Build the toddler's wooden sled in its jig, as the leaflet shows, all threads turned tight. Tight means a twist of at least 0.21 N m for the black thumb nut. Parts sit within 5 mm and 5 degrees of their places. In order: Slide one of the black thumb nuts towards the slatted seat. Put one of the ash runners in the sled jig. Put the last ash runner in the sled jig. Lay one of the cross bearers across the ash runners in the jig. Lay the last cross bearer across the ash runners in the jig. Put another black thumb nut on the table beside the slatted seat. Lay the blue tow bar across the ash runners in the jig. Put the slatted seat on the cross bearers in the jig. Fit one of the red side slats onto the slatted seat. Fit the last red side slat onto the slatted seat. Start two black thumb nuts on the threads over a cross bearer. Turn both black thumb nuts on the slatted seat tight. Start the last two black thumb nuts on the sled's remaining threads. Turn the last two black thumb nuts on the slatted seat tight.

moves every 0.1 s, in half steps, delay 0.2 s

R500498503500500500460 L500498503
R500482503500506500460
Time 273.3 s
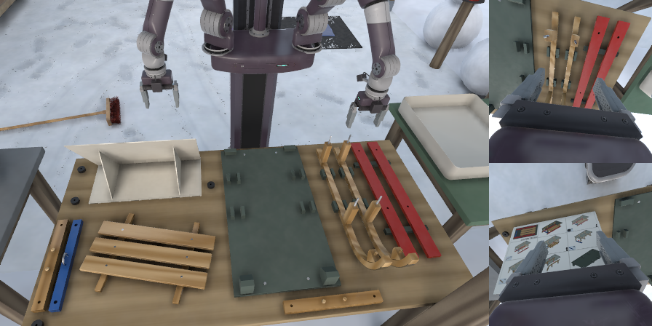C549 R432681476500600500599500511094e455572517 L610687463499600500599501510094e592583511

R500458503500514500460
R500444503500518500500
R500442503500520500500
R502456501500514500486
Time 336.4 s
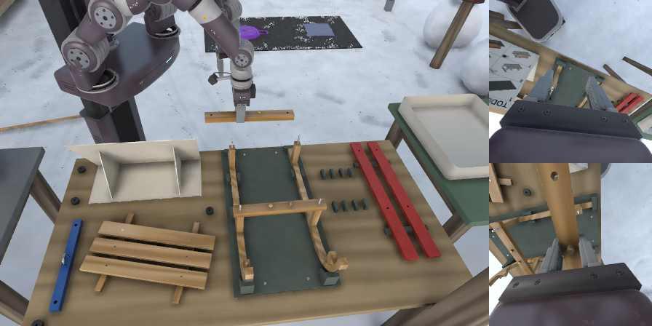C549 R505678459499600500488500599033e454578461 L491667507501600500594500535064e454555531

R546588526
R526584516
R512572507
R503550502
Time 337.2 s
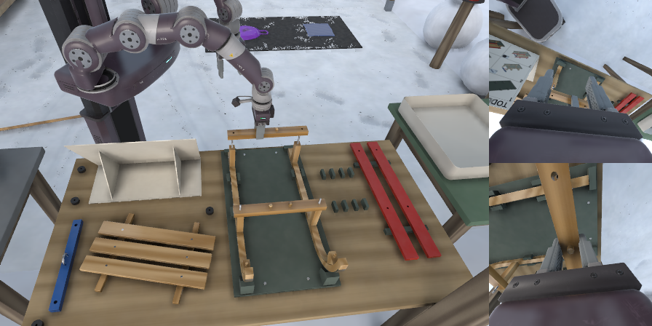C549 R518704466500600500488500599033e465603465 L491667507500600500594500535064e454555531

hold
hold
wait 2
R496498499
hold
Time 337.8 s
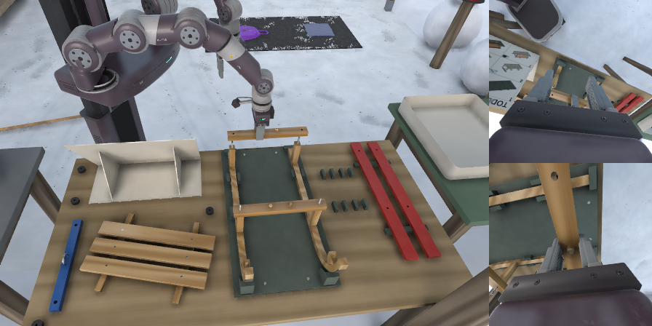C549 R519705466500600500488500599033e465603465 L491667507500600500594500535064e454555531

hold
R498496499
hold
R496498499
R491502498
R490506500
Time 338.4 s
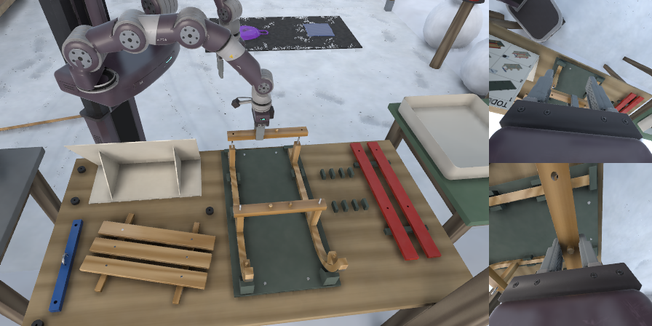C549 R518705466500600500488500599033e465603465 L491667507500600500594500535064e454555531

R494508501
R497508500
R497508500
R497510500500500500500
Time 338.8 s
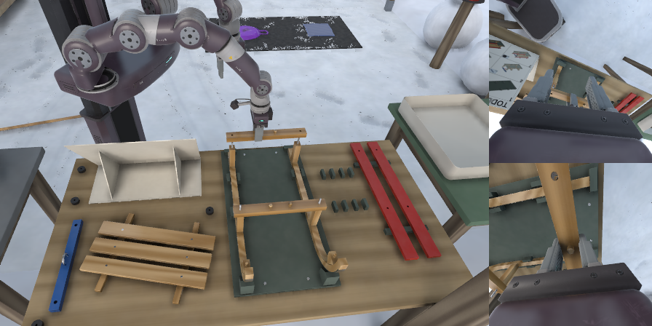C549 R518707466500600500488500599033e465604465 L491667507500600500594500535064e454555531

R497510500
R497508500
R497508500
R498508499
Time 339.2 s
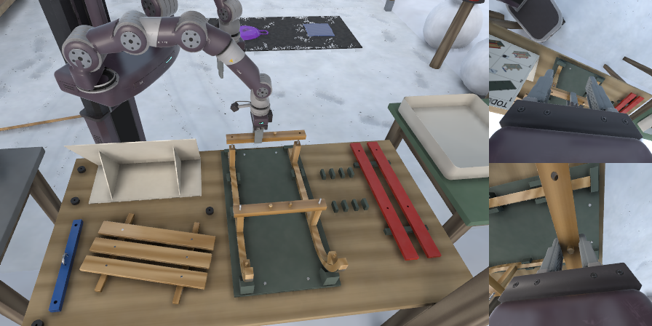C549 R517709466499600500488500599033e465606465 L491667507500600500594500535064e454555531

R498510499
R498508499
R497508500
R497508500
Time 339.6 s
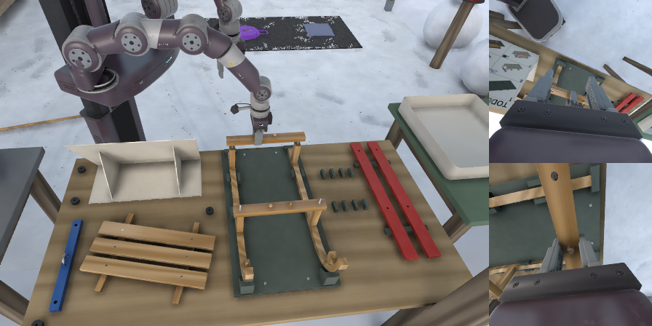C549 R517712466499600500488500599033e466608465 L491667507500600500594500535064e454555531

R497510500
R497510500
R497508500
R498508499
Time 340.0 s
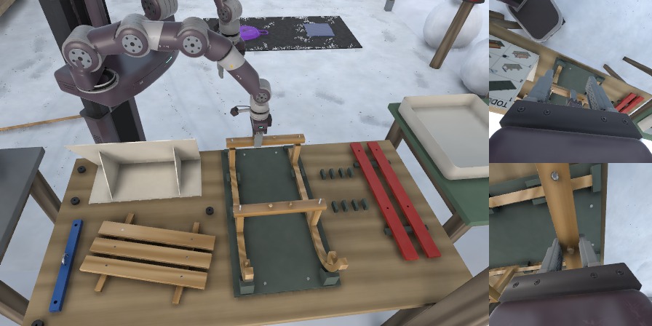C549 R517714466499600500488500599033e466610465 L491667507500600500594500535064e454555531

R498510499
R497510500
R499506502
R497504500
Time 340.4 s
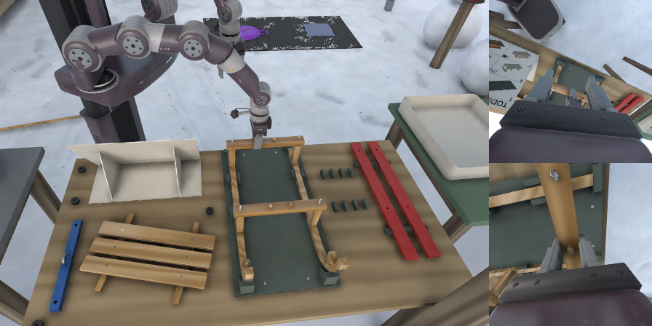C549 R517717466499600500488500599033e466612465 L491667507500600500594500535064e454555531

hold
hold
hold
R498498499500500500519
hold
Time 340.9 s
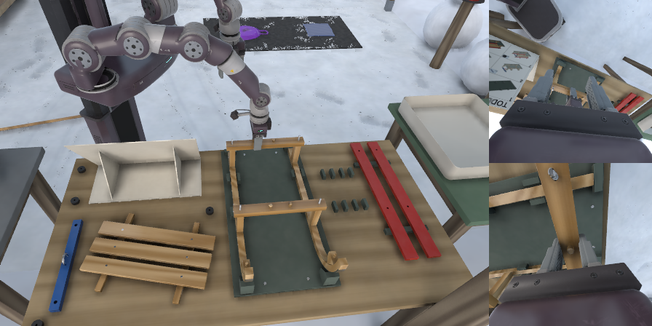C549 R517718466499600500488500599033e466613465 L491667507500600500594500535064e454555531

hold
hold
R497492500
R497470500
R494444498
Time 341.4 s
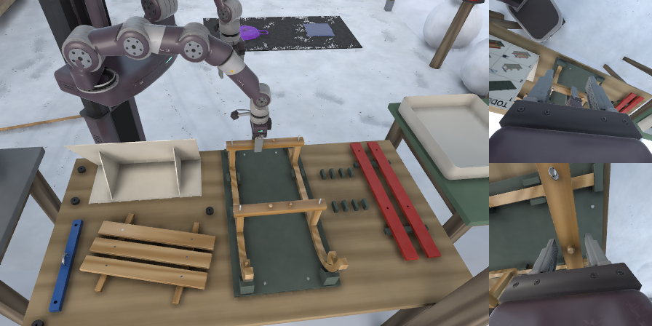C549 R517717466499600500488500599052e466613465 L491667507500600500594500535064e454555531

R486416489498500499500
R473406473497502500500
R454418455498508499500
R438440440500512497500
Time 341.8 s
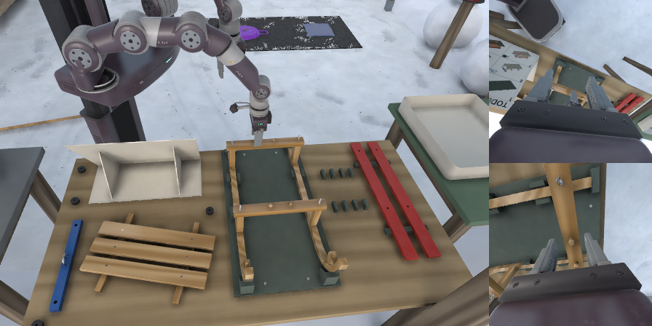C549 R516704464500600499488501599052e463598463 L491667507500600500594500535064e454555531

R426468429499518494500
R423494423499522494500
R421510422499524494500
R420520424498524493500
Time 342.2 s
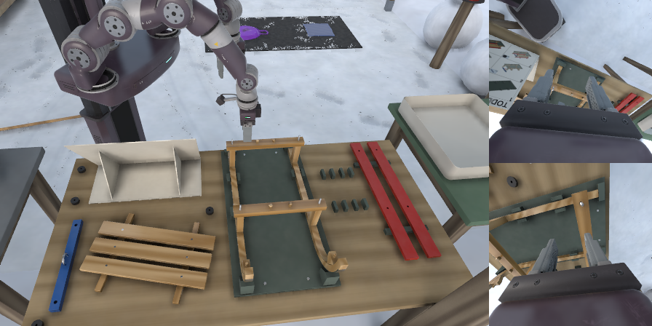C549 R503694451504600499499501600052e455583455 L490667507500600500594500535064e454555531

R422524425498526493500
R420524424497526495500
R420524424495528493500
R422524425495528493500
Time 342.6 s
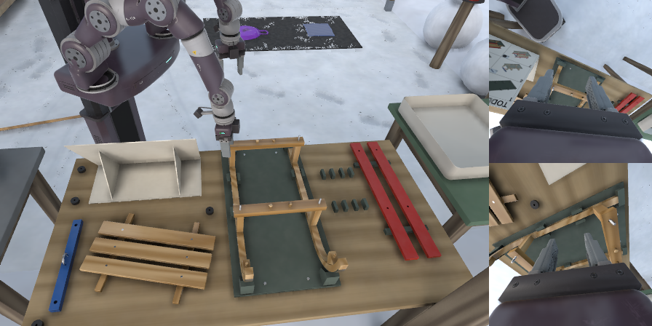C549 R487699435509600497517501598052e450580444 L491667507500600500594500535064e454555531

R423524423496528492500
R424524422496530492500e449520449 Le501498498
R423524421495530493500
R421522422492530494500
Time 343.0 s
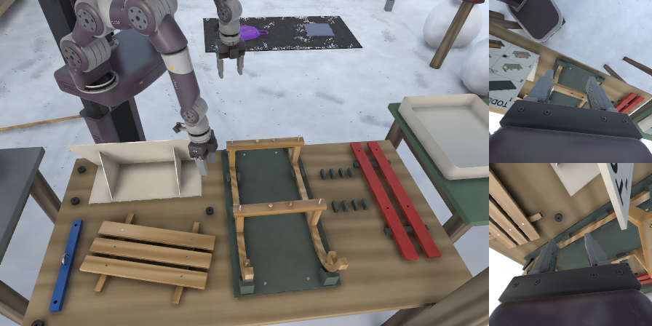C549 R470704419513599493537502593052e442582432 L491667507500600500594500535064e454555531

R421520422492532494500
R420520421492532494500
R421522419491532495500
R421522419491532495500
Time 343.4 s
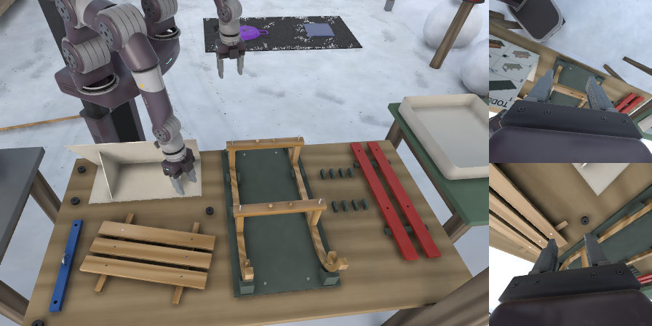C549 R456709404516598486555503583052e429587428 L490667507500600500594500535064e454555531

R420522418491534495500
R418522420490532497500
R418522420490532497500
R417520418490532497500
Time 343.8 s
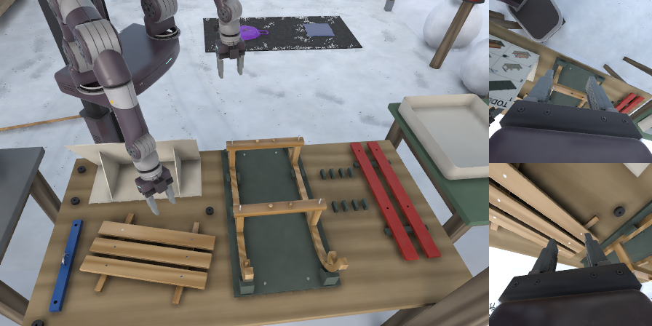C549 R438715386516596477575504566052e412598422 L491667506500600500594500535064e454555531

R417520418490532497500
R417520421490532497500
R415520420488532498500
R415522420488532498500
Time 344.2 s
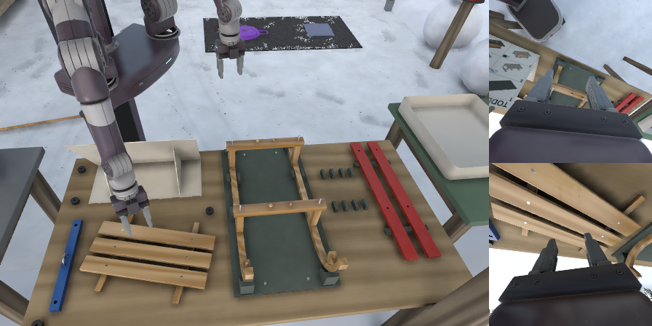C549 R423720371513594469587505549052e404604418 L490667507500600500594500535064e454555531

R415520420490532497500
R416520423490530497500
R415522420490530497500
R415522420490528497500
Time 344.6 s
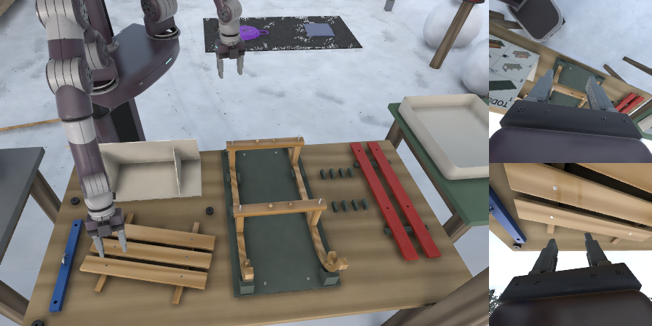C549 R404726352506591459597505525052e394616411 L490667507500600500594500535064e454555531

R416520423490528497500
R417520424490526497500
R416520423491526498500e463550460 Le501500498
R415520424491524498500e464554461 Le502500497
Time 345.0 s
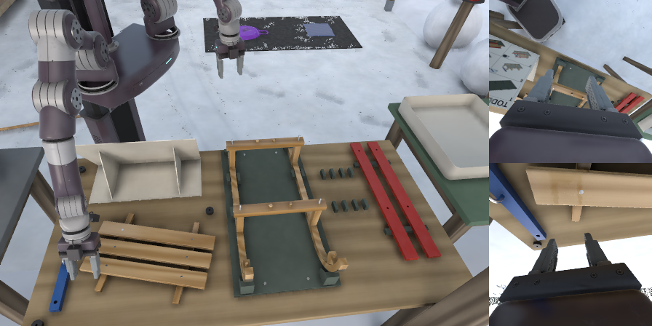C549 R387732336500588453600503505052e386625403 L490667506500600500594500535064e454555531

R415522424490524500500e465560464 Le502500497
R421522426492522501500
R427518434493520499500
R441516448493516499500
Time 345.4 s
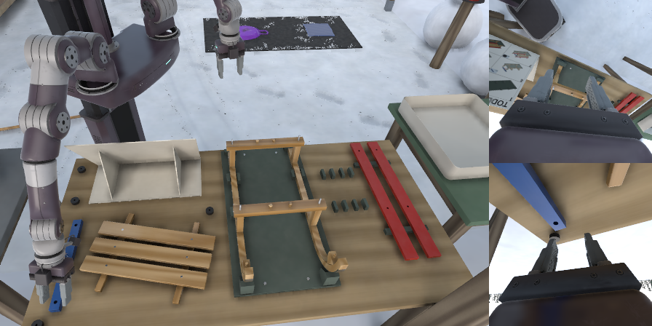C549 R370737320492586449599501487052e379636393 L490667506500600500594500535064e454555531

R461514466494510501500
R480510484
R492504494
hold
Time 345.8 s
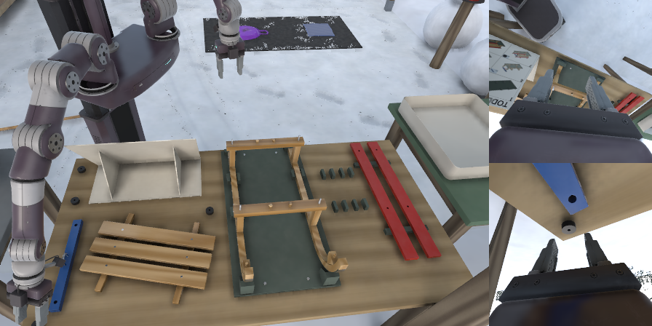C549 R360741310488584447597500478052e375645390 L490667506500600500594500535064e454555531

hold
hold
hold
hold
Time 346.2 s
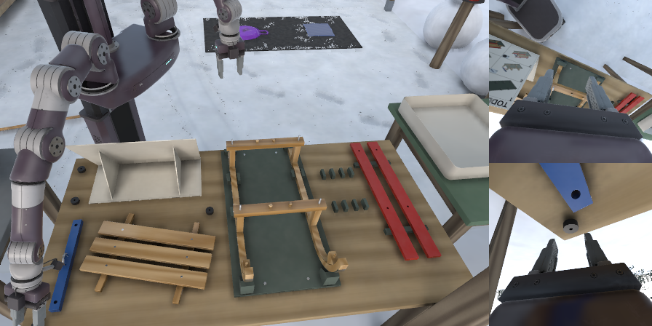C549 R359742309488584447597500478052e375646390 L490667506500600500594500535064e454555531

R502496504
R503496505
hold
hold
R503514502
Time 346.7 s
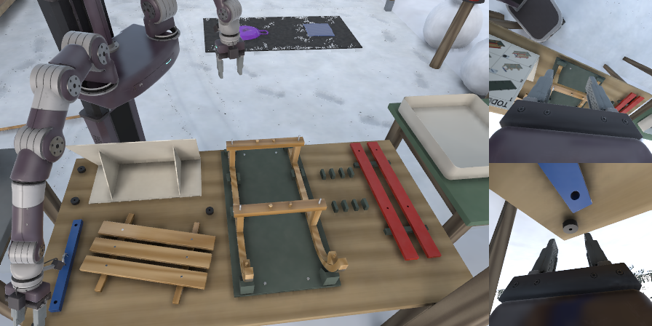C549 R360742310488584447597500478052e375645391 L490667506500600500594500535064e454555531

R508532503501502498500
R506534505
R503524502
R500512503
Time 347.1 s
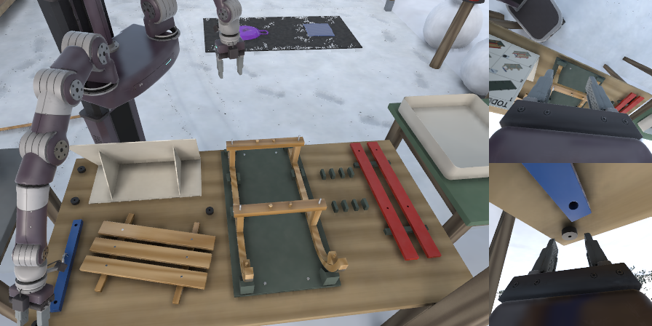C549 R361747310488584448597500477052e376652391 L490667506500600500594500535064e454555531

hold
hold
R500496503499500502460
R499496502499500502460
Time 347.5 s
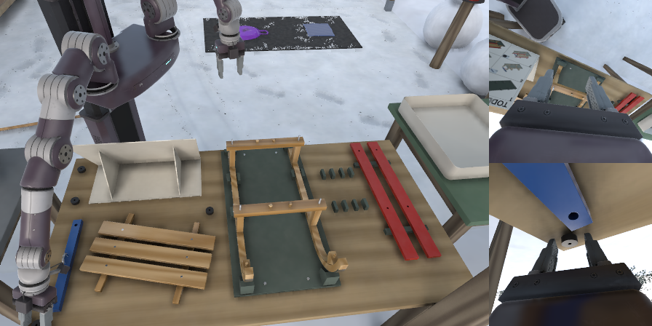C549 R361749310488584448597500477052e376654392 L490667507500600500594500535064e454555531

R499496502498500499460
R499498504500500500473
R500494503500500500500
R500474503
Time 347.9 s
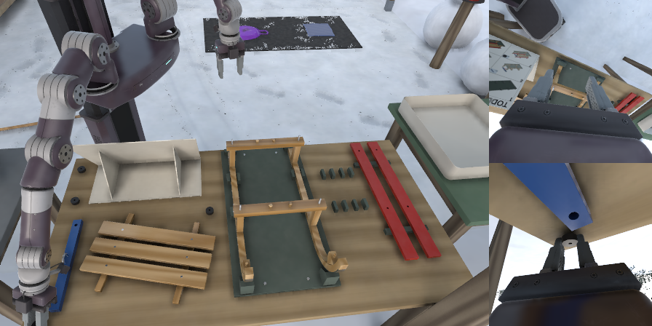C549 R361749310487584447597500477027e376654392 L490667506500600500594500535064e454555531

R508454506500498497500
R539452528500492497500
R571464552501486496500
R590480564500482497500
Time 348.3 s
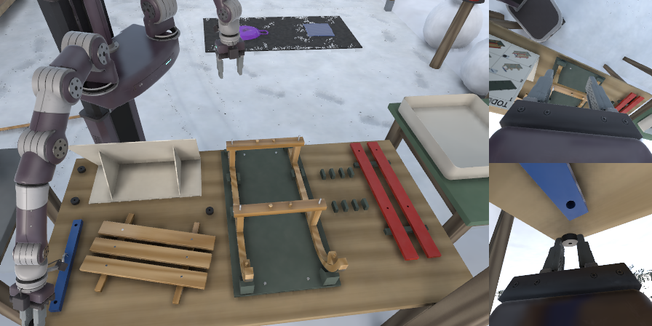C549 R364742312490584446598499479027e377644391 L490667506501600500594500535064e454555531

R597492567500480497500
R599500569500478500500
R596500566502478501500
R588500563500478503500
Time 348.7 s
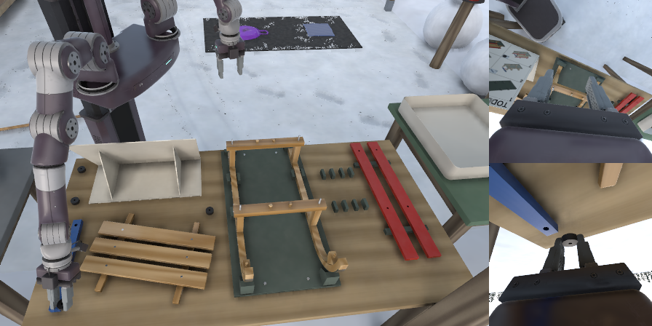C549 R383739325498584445600498493027e385639402 L490667507500600500594500535064e454555531

R582500558500478503500
R565500547502482501500
R543498532500488500500
R531498522500492500500
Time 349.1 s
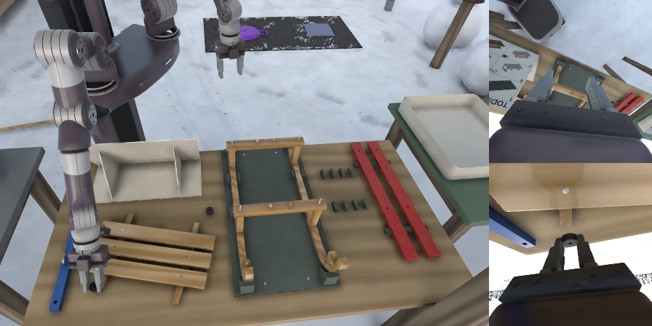C549 R399739336504584446600500507027e392639414 L490667507500600500594500535064e454555531

R525498520499494502500
R523498519499494502500
R523498519499494502500
R525498520498494503500
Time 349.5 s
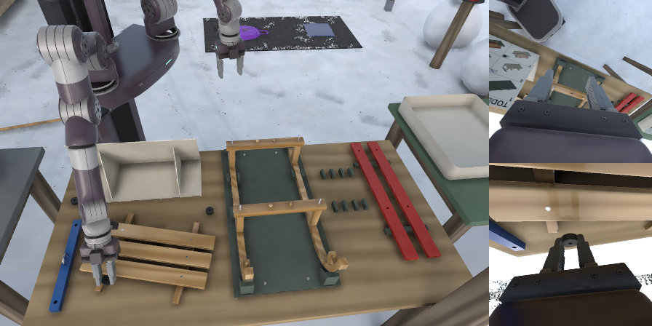C549 R405739340507584447599500513027e394638415 L490667506500600500594500535064e454555531

R528498520496494502500
R547498535498490503500e521488512 Le505494497
R573496553498482503500e536470506
R591498562495476503500e544464502 Le515488491
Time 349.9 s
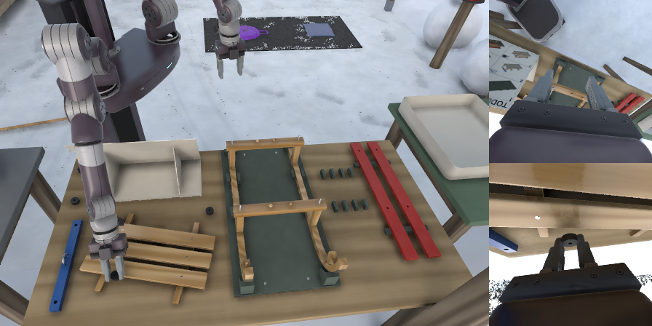C549 R412740345510585448598501520027e397638419 L490667507501600500594499535064e453556532

R595504570493474502500e552468503
R594500572489476501500e554468502
R594492572486476499500
R591488575485474496500
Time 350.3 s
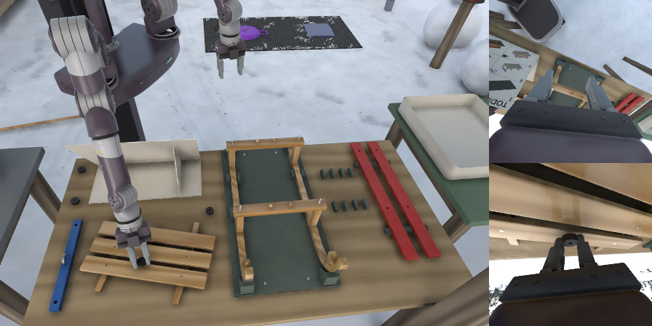C549 R432741357517587454593502538027e405636423 L490667506500600500594500535064e455554530

R590494579485474493500
R591500575486474489500e562472499 Le483518512
R610502580491470485500
R635496597498464483500
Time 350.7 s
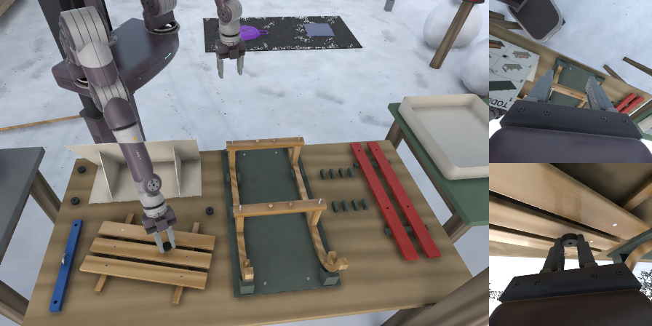C549 R446740368519586453586507550027e413631426 L491667506500600500594500535064e456553529

R629486592502468488500
R602500574502476494500
R594504565502478497500
R576520553502484497500e525534530
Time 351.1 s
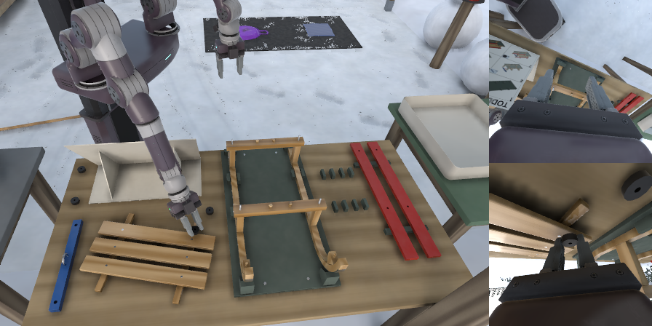C549 R471740386535584458574502567027e426630431 L491667507500600500594500535064e454555531

R550534537502490497500e508554525
R525536520
R508524506
R502514501
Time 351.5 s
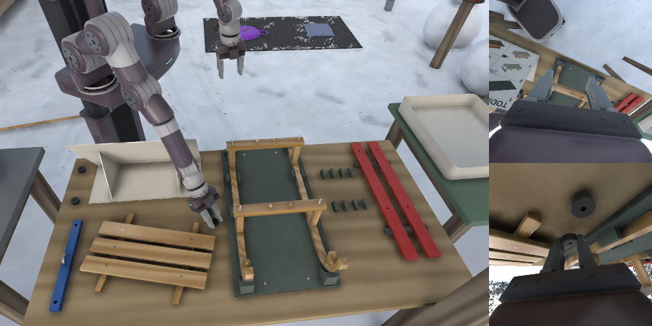C549 R482747395539584463569500573027e430638435 L490667507501600500594500535064e451557532

hold
hold
hold
R497498500
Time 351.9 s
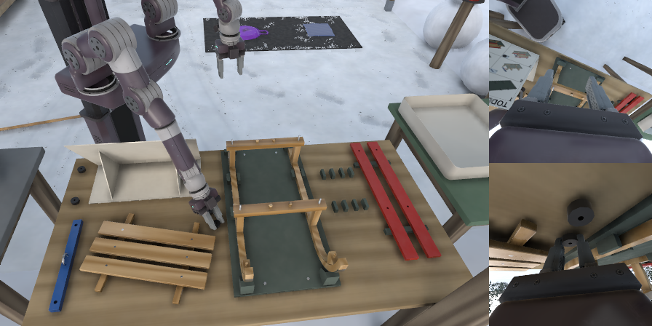C549 R483749395540584463568500573027e430640435 L490667507500600500594500535064e452557532

hold
R499498502500500500511
R499498502
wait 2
R497490500
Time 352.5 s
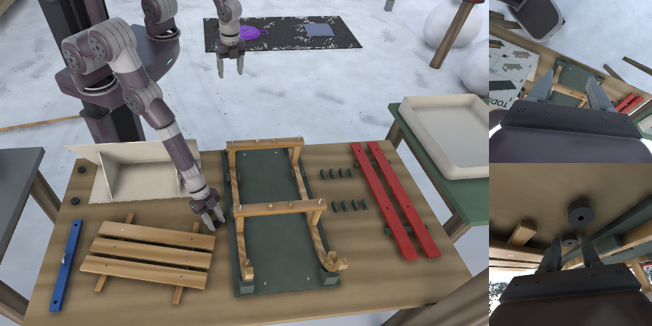C549 R483749395540584463568500573038e430640435 L490667507500600500594500535064e452557532

R497468500
R484448498500502503500
R459434490503508505500
R430440482510518510512
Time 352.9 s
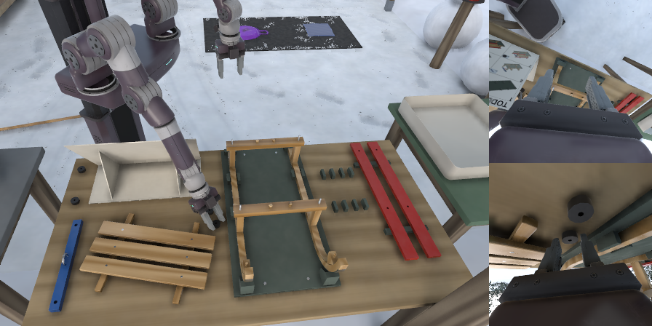C549 R482744395539584463569500573038e429634435 L491667507500600500594500535064e452557532

R406464476520528513500
R393488476529536515500
R385500480533542516500
R383502483533544519500
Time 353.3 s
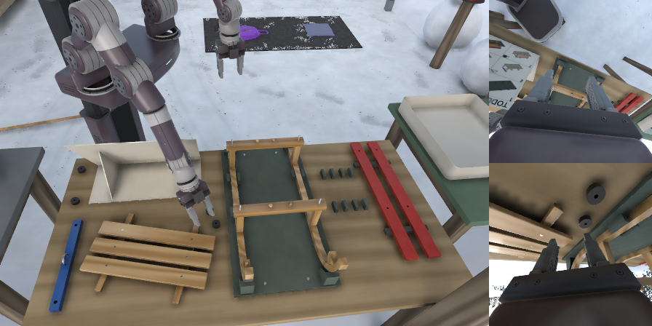C549 R467734391528590467579499562050e426620429 L490667507500600500594500535064e452557532

R382500488532544521500
R388496493529542518500
R403496497523536516500
R416498500520528513500
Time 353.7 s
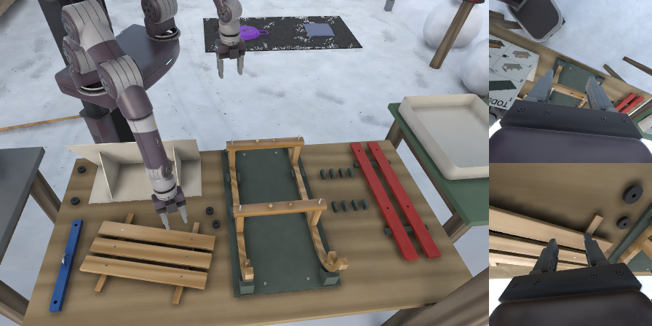C549 R443734387508598484594498534050e426610409 L491667506500600500594500535064e452557532

R415498501517522511500
R404496498511516509500
R393494494506510505500
R388494490503504502500
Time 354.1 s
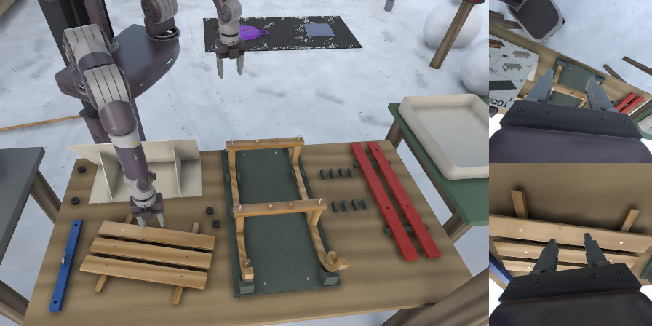C549 R425734386498600497599502515050e420607395 L491667506500600500594500535064e452557532

R390496487
R388498483500500503500
R394498479
R409500479500500503500
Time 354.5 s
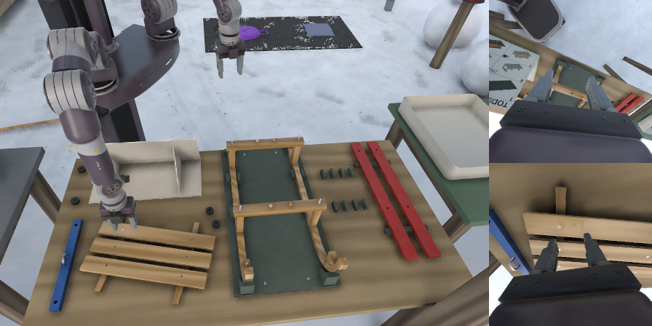C549 R403733382497600500599503513050e400606390 L490667507500600500594500535064e452557532

R421502478
R432502482502500501500
R450502486
R463502489
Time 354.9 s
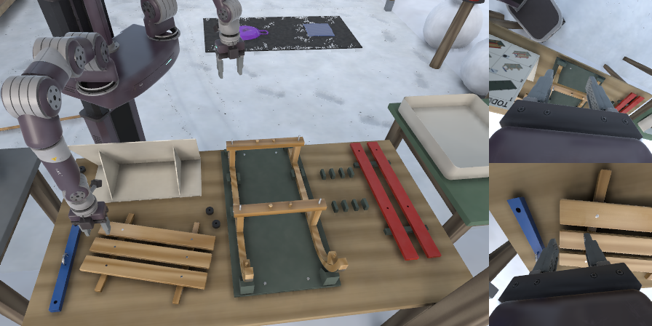C549 R384733377497600500599503513050e385607385 L490667506500600500594500535064e452557532

R469500488
R470500486
R470502486501500498500e474510507 Le484518510
R470502484
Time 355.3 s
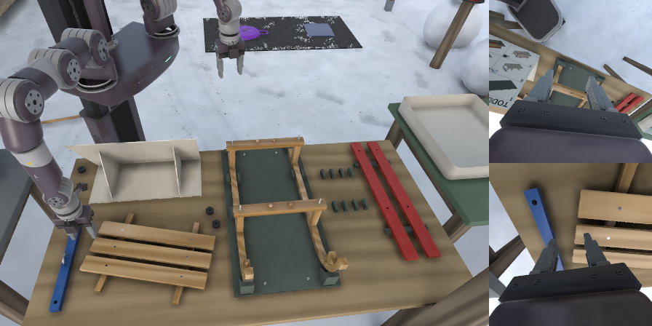C549 R377734375497600500599503513050e379607384 L490667507500600500594500535064e455554530

R457500484502500497500
R442500474504500495500e452514513 Le495502503
R450510476507500495500e459524513
R468510482e477524510
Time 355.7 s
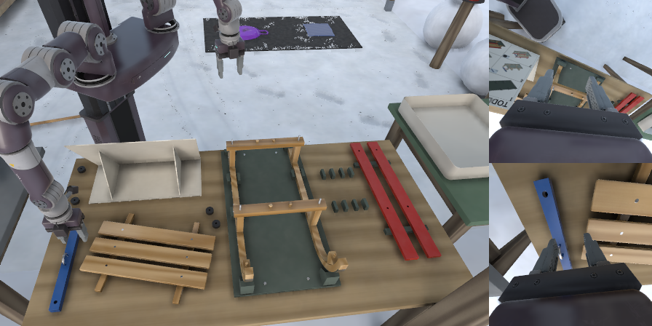C549 R369734371498600497599502513050e370609385 L490666507500600500594500535064e453556531

R480504487e488518508
Re489520507
Re488520508
R482506491e488520508
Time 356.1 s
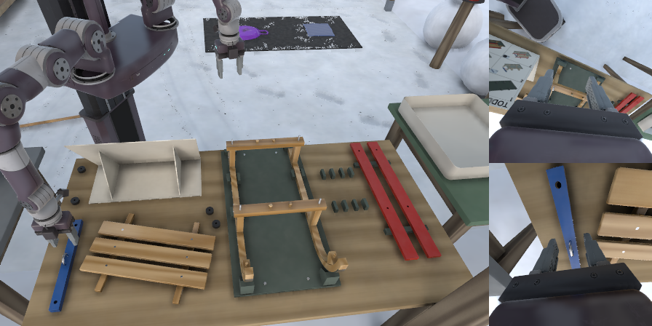C549 R365736369498600495599502513050e369610385 L490667507501600500594500535064e452557532

R500498503500500500500
hold
hold
R499498502
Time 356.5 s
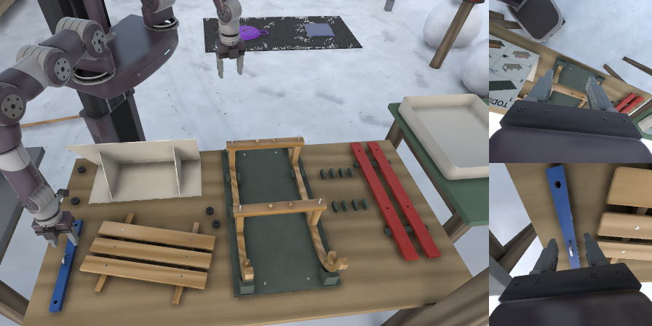C549 R365736369498600495599502513050e369610385 L490667506500600500594500535064e452557532

R496498499499500502500
R492498497
R487498494499500504500
R482498493499502507500
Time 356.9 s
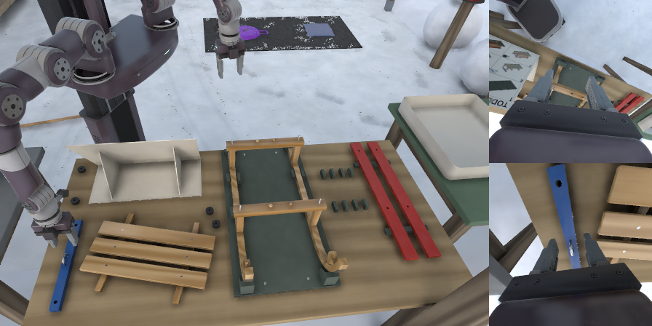C549 R364736369497600494599503513050e369610385 L490667506500600500594500535064e452557532

R482498493501502508500
R484498498503500505500
R487498500505500504500e501506508
R493500502507502501500e501508511
